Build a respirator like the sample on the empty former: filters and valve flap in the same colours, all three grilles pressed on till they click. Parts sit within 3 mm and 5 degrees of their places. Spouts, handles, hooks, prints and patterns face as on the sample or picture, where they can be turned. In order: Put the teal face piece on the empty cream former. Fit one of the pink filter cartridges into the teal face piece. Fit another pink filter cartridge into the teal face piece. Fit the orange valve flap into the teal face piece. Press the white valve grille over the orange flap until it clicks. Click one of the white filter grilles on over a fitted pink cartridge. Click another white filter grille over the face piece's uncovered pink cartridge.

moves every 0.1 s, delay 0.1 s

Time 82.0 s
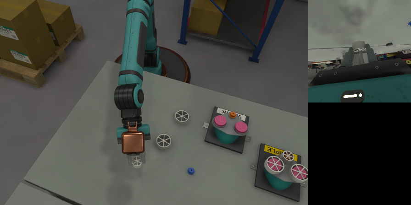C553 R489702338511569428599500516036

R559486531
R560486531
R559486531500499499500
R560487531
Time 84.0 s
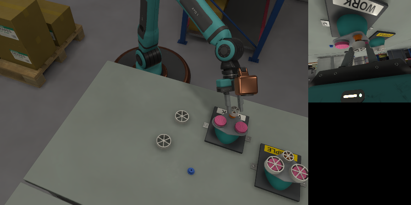C553 R579693385514569429598500519036

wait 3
R498498501
R497498501
hold
hold
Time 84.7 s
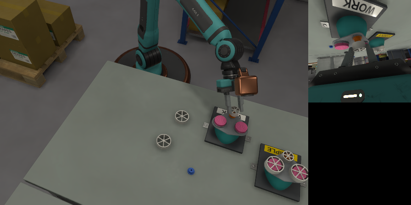C553 R579694385514569429598500519036

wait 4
R500504501
R500509501
R500512501
R500509501
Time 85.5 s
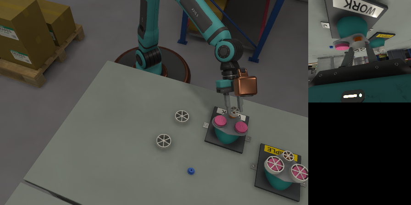C553 R579695385514569429598500519036

R499506501
R499504501
hold
hold
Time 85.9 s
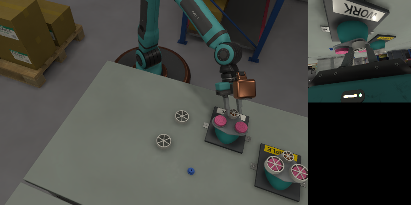C553 R579699385514569429598500519036

hold
R500503501
R500507500501499501500
R500511499
R500514499503500501500
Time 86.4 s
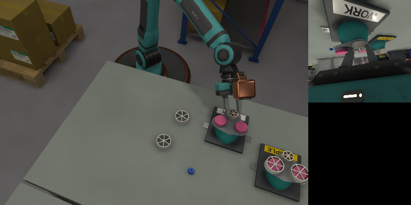C553 R579699385514568428598500519036

R500516498
R500518498504500501500
hold
R500517498
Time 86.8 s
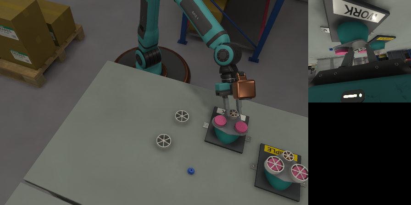C553 R579699385514569429598500520036

R500510499502500501500
R500504500501500500500
R500502501500500500500
hold
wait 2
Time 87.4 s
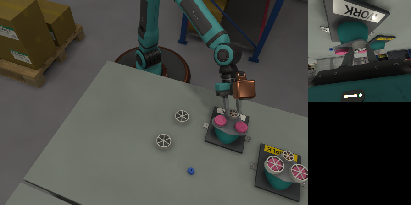C553 R579699385514569429598500520036

R499498501500500500500
hold
hold
hold
R499498502500500500510
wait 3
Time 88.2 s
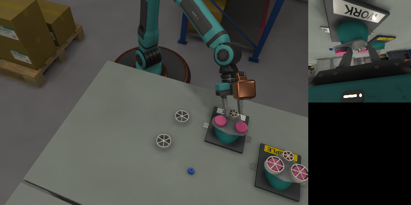C553 R579699385514569429598500520046

hold
R497489501
R492478502
R477474507
R460480512500499500500
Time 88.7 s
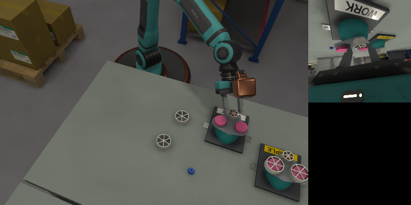C553 R577694385514569429598500520046

R447493516
R441504518501498500500
R441512518
R440515518
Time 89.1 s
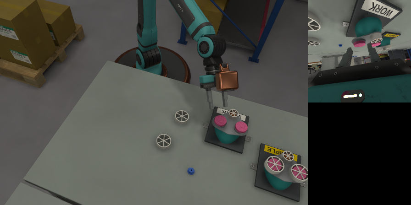C553 R561693390515569429598500521046

R441518517501499500500
R442521516
R448525512501498501500
R455527509
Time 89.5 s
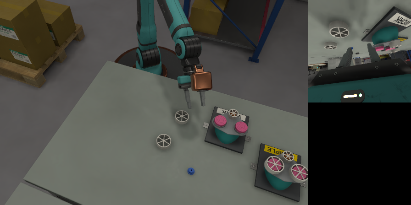C553 R541700395517570430597499523046

R467524505
R478519503
R488510502
hold
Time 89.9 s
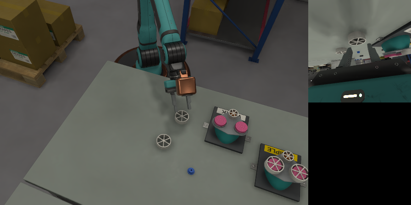C553 R530708396517570431597500524046

R498500501
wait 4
R501499501
hold
hold
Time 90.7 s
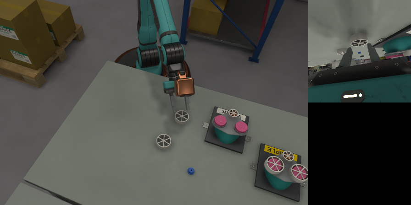C553 R530709396517570431597500524046

hold
R500499501500500500524
hold
hold
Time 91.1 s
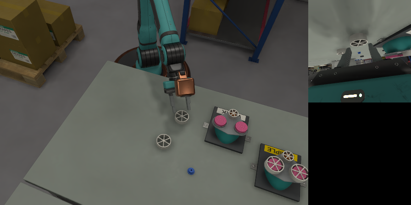C553 R530709396517570431597500524062

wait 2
R501505495
R502512489
R503517486
R502517490
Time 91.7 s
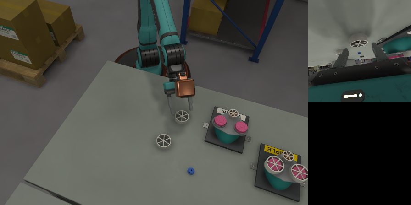C553 R530710395517570431597500524070

R501511496
hold
hold
hold
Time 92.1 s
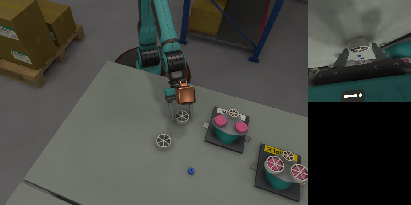C553 R531715392517570431597500524070

R500499501500500500460
R500499500500500500460
R500499500500500500490
R500499500500500500490
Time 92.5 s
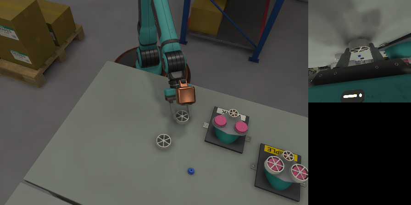C553 R531715392517570431597500524056

R500498501500500500490
R502487500
R506473499499499500500
R513457496499497500500
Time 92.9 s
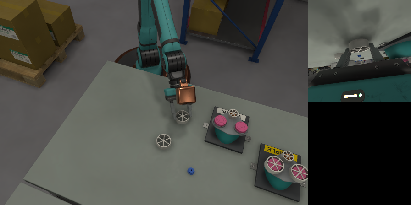C553 R532712392517570431597500524056

R520448493499495499500
R530449488500493499500
R539454485500492499500
R548466481500492500500
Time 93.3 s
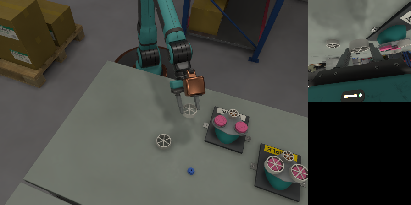C553 R541696388522570432595500530056

R553476479500492500500
R557486477500492500500
R559491476499491499500
R560495476499491499500
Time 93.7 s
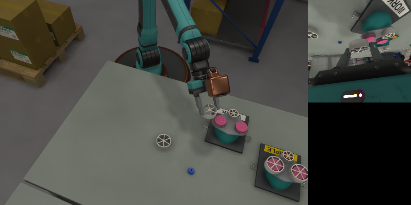C553 R557690382527571434593501538056

R559496477499492499500
R555501479500492499500
R549506481500493500500
R537509486
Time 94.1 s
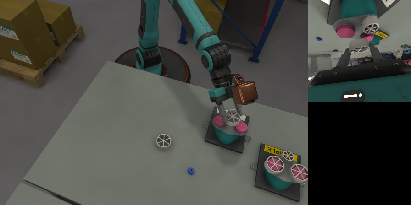C553 R577690374533570437588500547056

R524509491
R512506496
hold
hold
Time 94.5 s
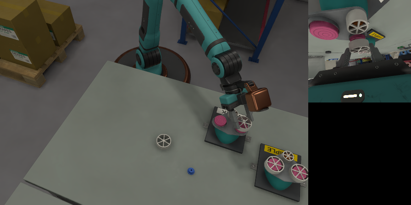C553 R585693370535570438587501549056

hold
hold
hold
R498498501
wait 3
R499498501
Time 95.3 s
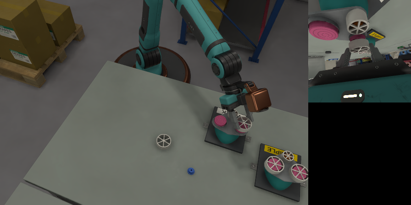C553 R585693370535570438587500549056

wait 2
R499503502
R499508502500499499500
R499511501
R499510501
R499508501
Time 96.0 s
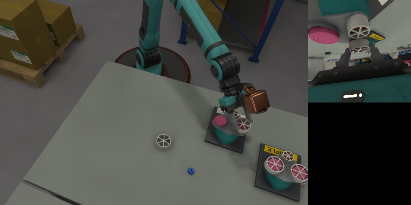C553 R585696370536570438587500550056

R499506502
R499503501
hold
hold
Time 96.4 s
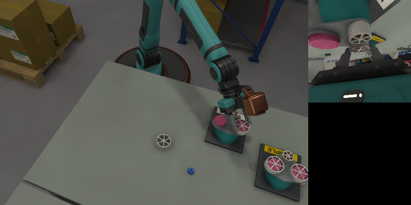C553 R585698370536570438587500550056

R500503500501500501500
R500507500
R500511499502500501500
R500514499502500501500
R500516499503500501500
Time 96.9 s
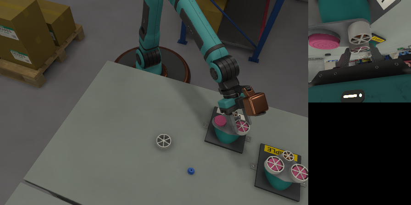C553 R585699370535570438587500550056

R500518499503500502500
hold
R500517499
R500510499502500501500
R499503500501501500500
R499502500
hold
R499502500500500500500
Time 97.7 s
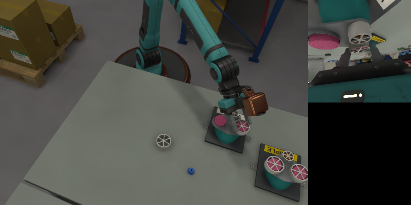C553 R585699370535570438587500550056

hold
hold
hold
R499498501
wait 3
R499498501500500500513
hold
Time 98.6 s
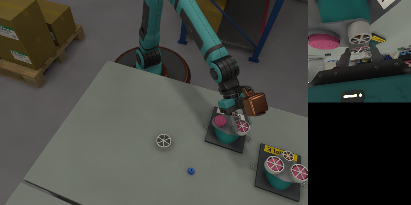C553 R585699370535570438587500550056

hold
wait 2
R497486501500501500500
R494472501500502500500
R476465501500508500500
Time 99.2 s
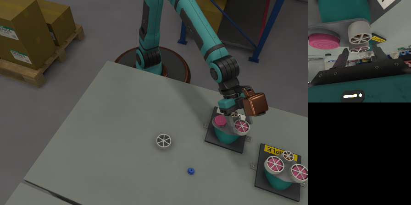C553 R584697370535570438587500549069

R456470501501514500500
R437486500501521501500
R429499501502523501500
R426510501502524501500
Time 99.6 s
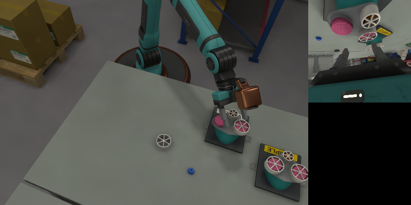C553 R573689370527571435593500538069

R425515501502524501500
R425516501501525501500
R425517501501525501500
R426519501502525501500
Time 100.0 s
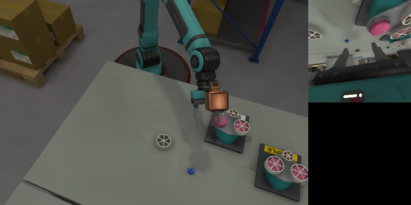C553 R548693370508573432599500511069

R427522500502524500500
R433526498502523500500
R440530497501522500500
R454528496501516501500
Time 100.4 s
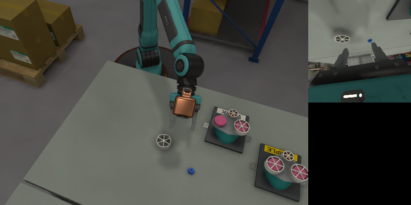C553 R522701369487574434598499480069

R469523497501510501500
R484514499
hold
R497500501
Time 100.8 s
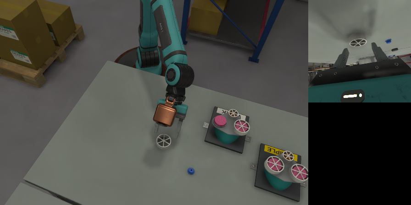C553 R512708367480575437595500469069

hold
hold
R498506494
R496513488
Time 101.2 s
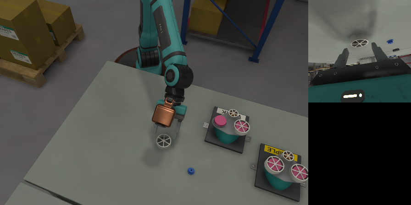C553 R511709367479575437595500469069

R495518486
R496517490
R498510497
R499504500
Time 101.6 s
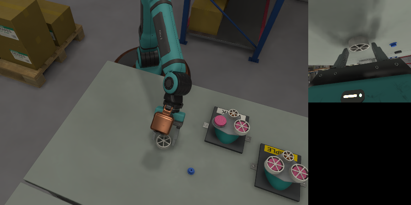C553 R510715363479575437595500469069

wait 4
R500499501
hold
R501499501
hold
hold
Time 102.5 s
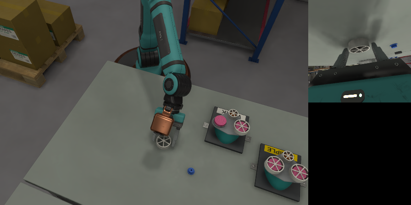C553 R510716363479575437595500469069

hold
R499499501499500500460
R499499501499500500460
R499499501500500500460
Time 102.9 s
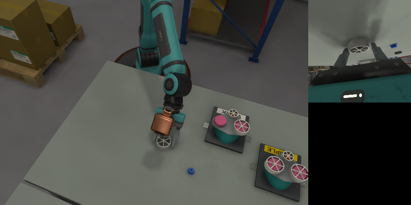C553 R510716363479575437595500469057

R499499501500500500490
R501496501500500500490
R507485503500499500490
R516472505
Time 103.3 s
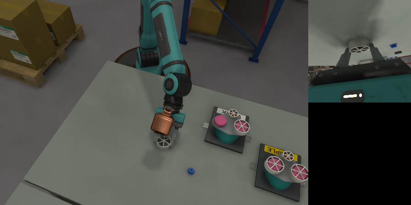C553 R510715363479575437595500469056

R530463509500496500500
R543461512500494500500
R553464514500492500500
R558466514500491499500
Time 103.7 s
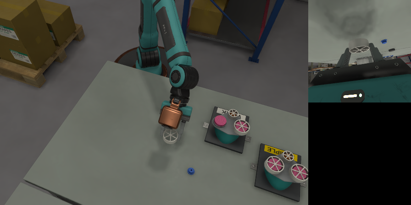C553 R519706365481575436596501472056

R560468515500491499500
R560468515500491499500
R561472516500491499500
R561477516500491500500
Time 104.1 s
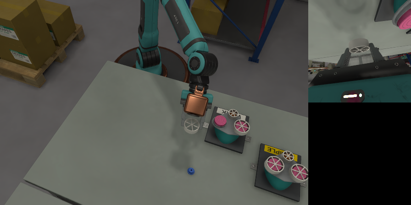C553 R541694371488575435599500483056

R558490515500492500500
R553501514500493499500
R539509510500495499500
R524511507
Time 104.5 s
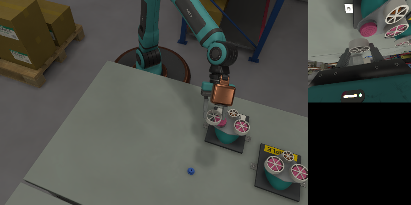C553 R561691376494575434600500492056

R511507504
hold
hold
hold
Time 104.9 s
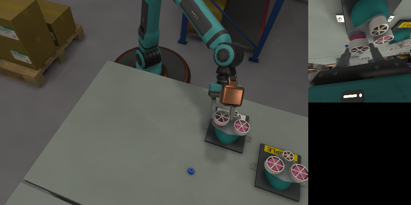C553 R565693377496575434600500493056

R499499501
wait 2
R499504501
R499508501
R499511501
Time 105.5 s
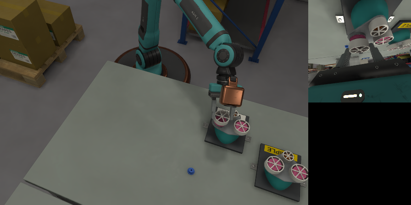C553 R565695377496575434600500493056

R499510501
R499508501
R499506501
R499503501
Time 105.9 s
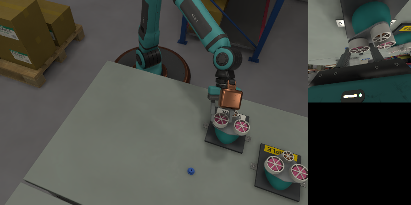C553 R565698377496575434600500493056

R499501501
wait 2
R499504500
R499508500501499500500
R499511499
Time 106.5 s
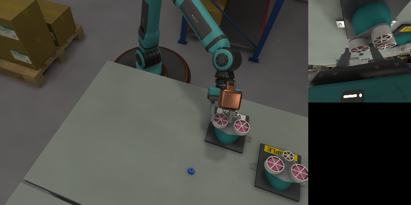C553 R565699377496575433600500493056

R499514499503500500500
R499517498503500500500
R499518498504500500500
R499519498
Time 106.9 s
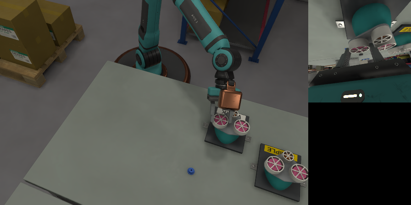C553 R565699377496575433600500494056

R499517498
R499511499502500500500
R500504500500501500500
R500503500
hold
R499502500500500500500
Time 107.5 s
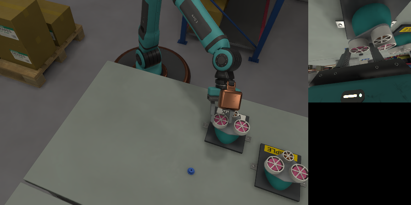C553 R565699377496575434600500494056

hold
hold
R499498501
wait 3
R499498502500500500510
hold
hold
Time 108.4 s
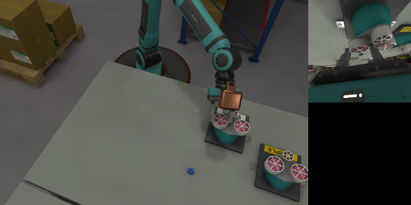C553 R565699377496575434600500494060

hold
hold
R500491501
R500482503
R500469511
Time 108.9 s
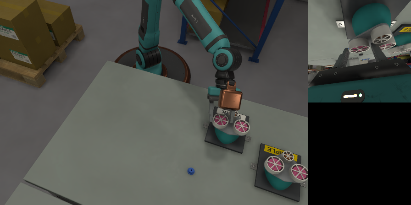C553 R565698377496575434600500494066

R501460521
R501458528
R501462530
R501473525
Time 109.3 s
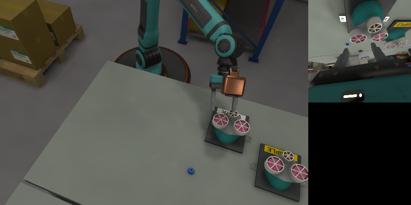C553 R566686383496575434600500494066

R501482519
R500490511
hold
hold
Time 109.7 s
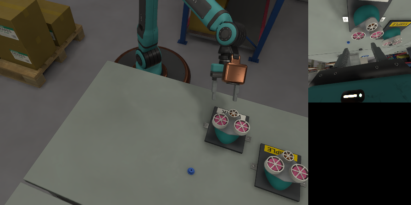C553 R566680389496575434600500494066

hold
hold
hold
hold
